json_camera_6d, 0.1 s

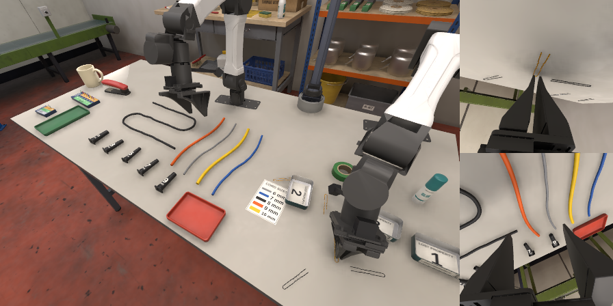R -104 -135 678, 4 92 38, 72 24 -65, 75. L 234 213 446, -16 98 15, 95 19 -25, 6. Camera 494, -6 -71 -70
{"right": {"position": [-0.104, -0.135, 0.678], "rotation": [0.697, -0.297, 0.653, 0.716, 0.242, -0.654], "gripper": 0.075}, "left": {"position": [0.234, 0.213, 0.446], "rotation": [0.272, -0.104, 0.957, 0.949, 0.192, -0.249], "gripper": 0.006}}

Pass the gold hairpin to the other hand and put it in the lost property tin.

{"right": {"position": [-0.104, -0.135, 0.678], "rotation": [0.697, -0.298, 0.653, 0.716, 0.242, -0.654], "gripper": 0.075}, "left": {"position": [0.233, 0.215, 0.447], "rotation": [0.273, -0.106, 0.956, 0.949, 0.191, -0.250], "gripper": 0.006}}
